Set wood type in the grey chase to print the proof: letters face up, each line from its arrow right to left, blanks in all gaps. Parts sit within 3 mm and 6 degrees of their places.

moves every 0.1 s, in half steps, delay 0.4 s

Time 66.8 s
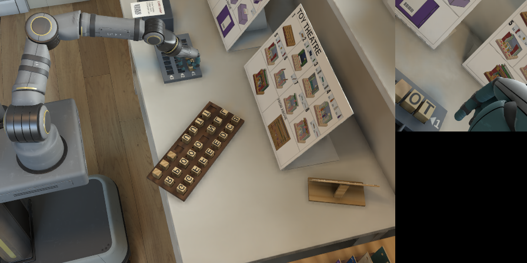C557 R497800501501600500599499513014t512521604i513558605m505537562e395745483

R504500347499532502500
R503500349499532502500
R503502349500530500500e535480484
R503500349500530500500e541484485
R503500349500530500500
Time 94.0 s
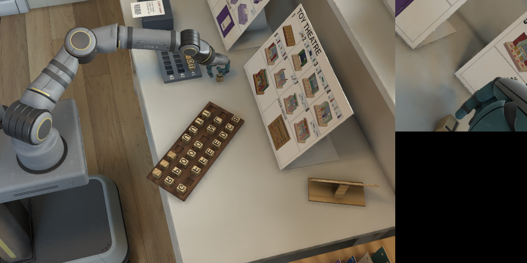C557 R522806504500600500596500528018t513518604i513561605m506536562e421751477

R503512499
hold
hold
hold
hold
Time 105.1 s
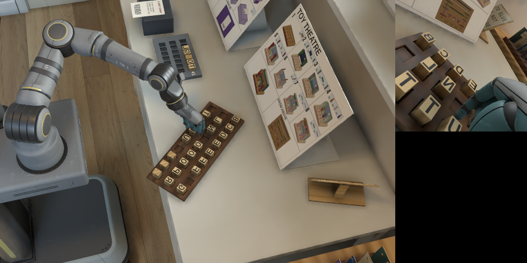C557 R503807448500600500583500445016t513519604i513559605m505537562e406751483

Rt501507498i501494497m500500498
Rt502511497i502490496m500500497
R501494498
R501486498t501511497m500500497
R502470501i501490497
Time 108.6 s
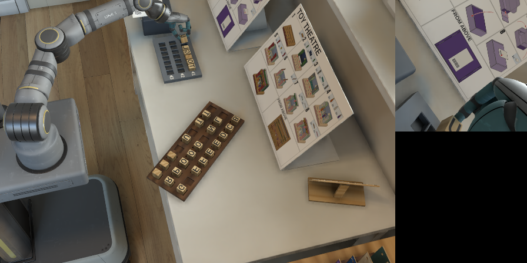C557 R491801540521597485594484529009t513523604i513553605m505537553e396763487

R497514501501502503500
R499512497509500510500
R505512493515500522500
R511512489522500531500
R513514490526500537500
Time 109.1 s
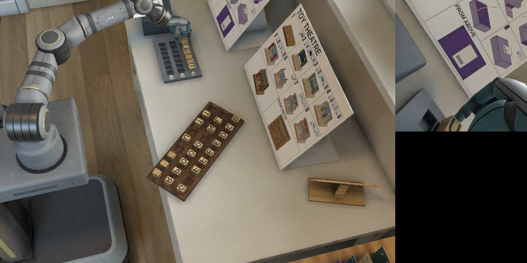C557 R491805540521597486595484528009t513523604i513553605m505537553e396765487

R510510491521500528500
hold
hold
hold
hold
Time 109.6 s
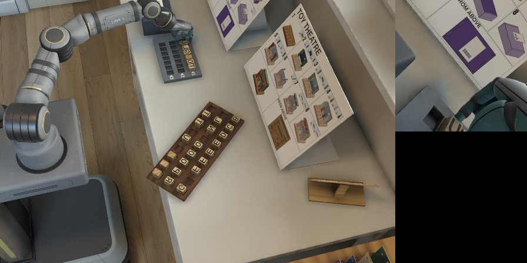C557 R492808539505600496596496526009t513523604i513553605m505537553e400761486

Rt501508498i501492498m500501499
Rt500503499i500497499m500501500
Rt500499500i500501500m500499500
Rt500499500i500501500m500499501
Rt500498500i500502500
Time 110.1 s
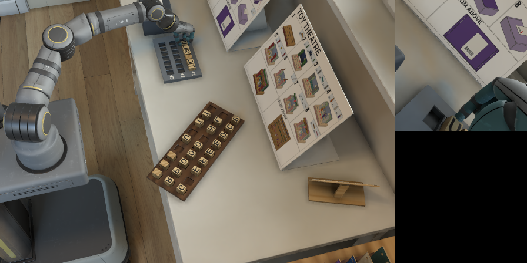C557 R492808539500600500596500526009t513523604i513553605m505537553e402758486

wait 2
Ri500502500m500500502
Ri500502500m500500505
Rm500500505
Ri500501500m500500505
Rm500500504
Rm500500502
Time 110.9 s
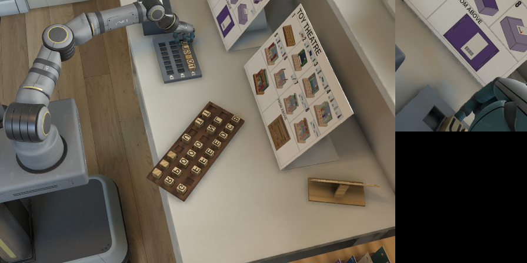C557 R492808539500600500596500526013t512521604i513557605m505536555e402758486

Rm500500502
hold
R501498498
R501488498
R501478498
R502464496
R505458489
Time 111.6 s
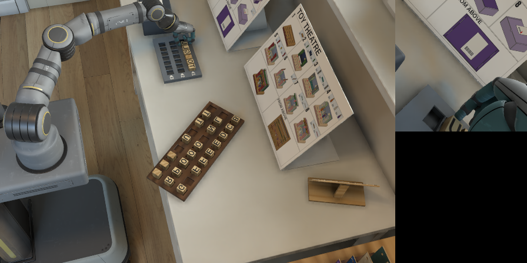C557 R492808539500600500596500526014t512521604i513558605m505536562e402758486

R510460465502508501500e493482497
R518468436500516500500e486484498
R526480403500524500500e478486500
R532490379500528500500e481480498
R536496363500532500500e484482497
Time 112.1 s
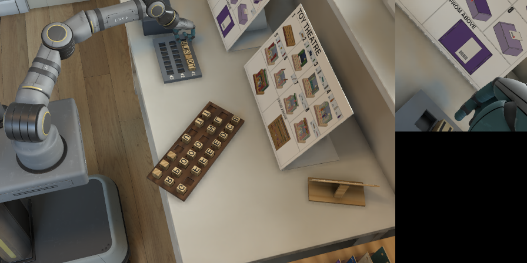C557 R492803538500600500596500526014t512521604i513558605m505536562e402756485

R538498355500532500500e493482497
R537500353499532502500e500486496
R537500353499532502500
R539500353499534502500
R539500353498534499500
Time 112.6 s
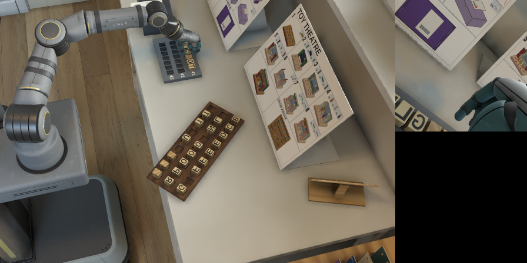C557 R498800518500600501600500510014t512521604i513558605m505536562e399753485

R539500353498534499500e529494493
R539500353498532499500e536496492
R539500353500532500500e546498489
R539500353500532500500e552498485
R539498353500532500500e558498481
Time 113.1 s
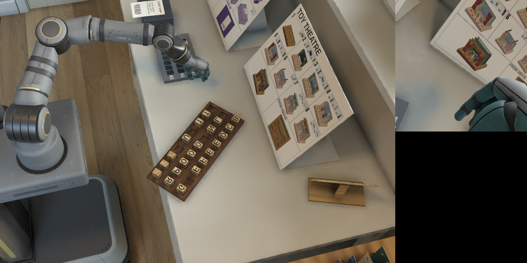C557 R506800490500600501599500488014t512521604i513558605m505536562e401749483

R539500353500534500500e561500478
R539504353500534500500e567504474
R536510359500532500500
R530516384498528499500
R521518415498522499500
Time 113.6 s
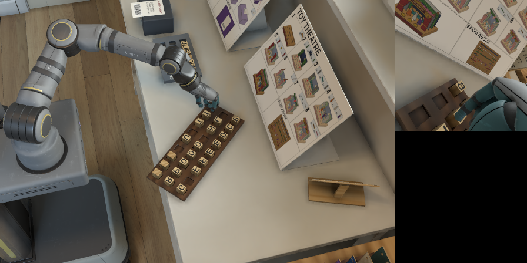C557 R514800462500600501594500466014t512521604i513558605m505536562e410748481

R512514451
R507508475500508500500
hold
hold
hold
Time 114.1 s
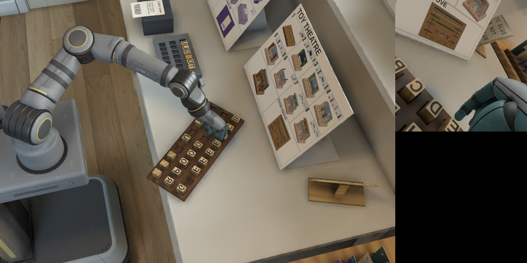C557 R520802439500600500586500449014t512521604i513558605m505536562e422749476

hold
R506508496500502500500t500498500i500501500
R511516494500504500500
R511520494i500501500
R509520495
R503516497
R501512498
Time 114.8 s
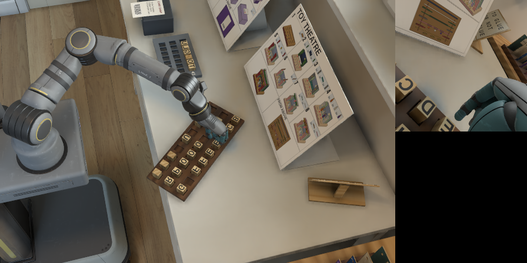C557 R521803437500600500585500447015t512520604i513559605m505536562e424750476

hold
R501504498
hold
hold
hold
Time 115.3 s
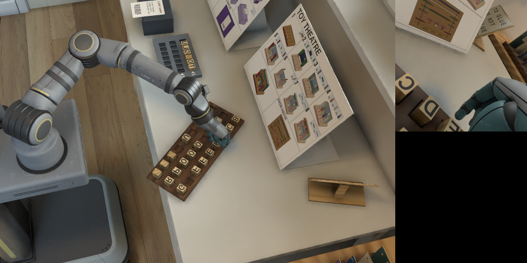C557 R522807436500600500584500445017t512519604i513559605m505536562e425752475

Rt500502500i500497500
Rt500504500i500495500
hold
Rt500504501i500495500
Ri500495500
Rt500499500i500498500
Rt501504499i501496499
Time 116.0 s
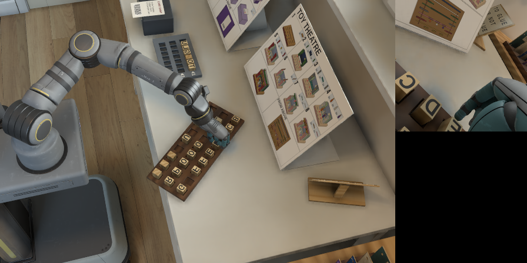C557 R522807436500600500584500445014t512520604i513557605m505536562e426752475

Rt501509497i501493497m500500498
R500498500t501512497i501490497m500500497
R500490500i501491497
R500478500i502490497m500500497
R499462502m500500497e496492500
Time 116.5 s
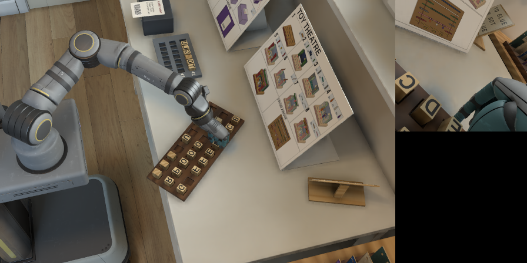C557 R522807436500600500584500445011t512521605i513554606m505536562e426752475

R497450507e490490502
R490454533498492499500t501511497m500500497
R483464560496486498500
R473480593493478497500
R467490614493474497500m500501498e430506536
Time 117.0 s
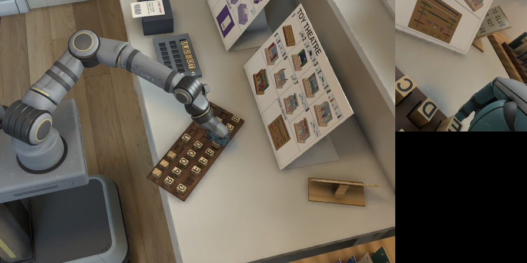C557 R522805436500600500584500445009t513523604i513553605m506536558e425751475

R462496630491470496500e424510535
R460498635493470497500e423514532
R458498639493468495500e427516528
R458498639493470495500
R458500639493468495500
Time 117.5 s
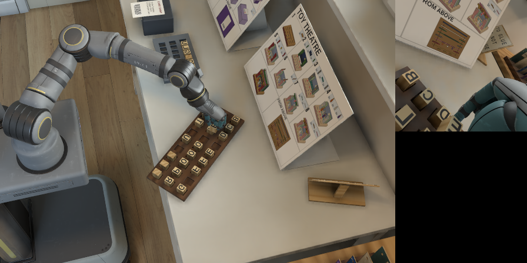C557 R518798448502600497589497454009t513523604i513553605m506537555e417750479

R460500640492470494500
R460500640491468496500
R458500639491470496500e459524511
R458500639493470497500e468524508
R458500639493470495500e471528507
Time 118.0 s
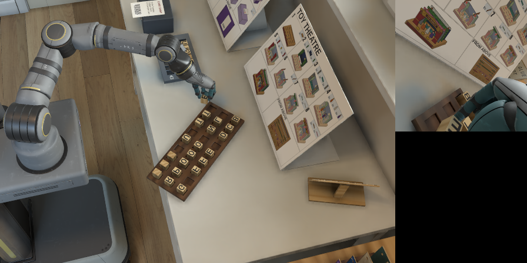C557 R510798475506600493596492473009t513523604i513553605m506537553e403753484

R458500639493468495500
R458500639493468495500
R459500637493468495500
R459500637493468495500
R459502637493470495500e521524502
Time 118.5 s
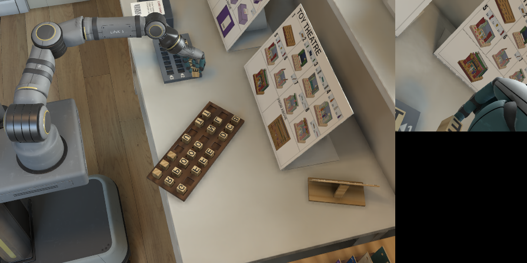C557 R503798500511599489599488492009t513523604i513553605m506537553e395757486

R461506633493470495500
R469512609493474497500
R475516579494478498500
R486512544
hold
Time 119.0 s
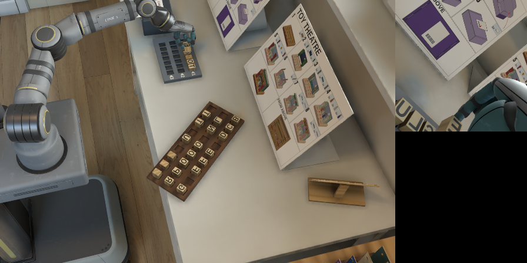C557 R494798530517598486598485516009t513523604i513553605m506537553e395761487

hold
hold
hold
hold
R503508499503502499500
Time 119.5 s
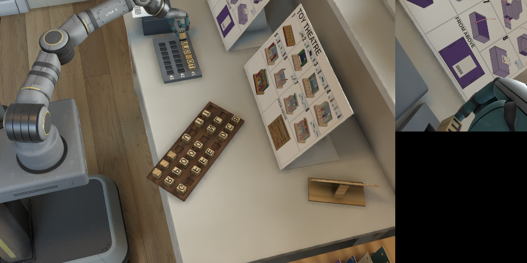C557 R489801545521597485594484529009t513523604i513553605m506537553e400764487

R503518499503506499500
R503524497
R503522499
R498518499
R496514500502500501500
R498512499509500510500
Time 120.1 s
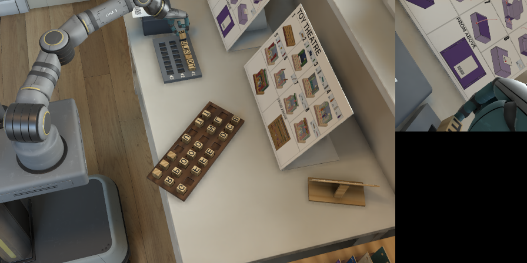C557 R489802545521597486594483528009t513523604i513553605m506537553e400765487

R504512495515500522500
R511512489522500531500
R514516488526500537500
R510510491521500528500
hold
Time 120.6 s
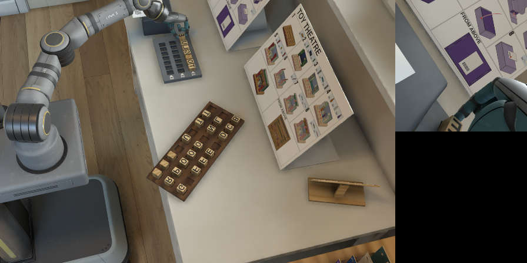C557 R489806545520597487595484526009t513524604i513553605m506537553e399766487

hold
hold
hold
Rt502508498i501492498m500500499
R501500498t501503499i500497499m500500499
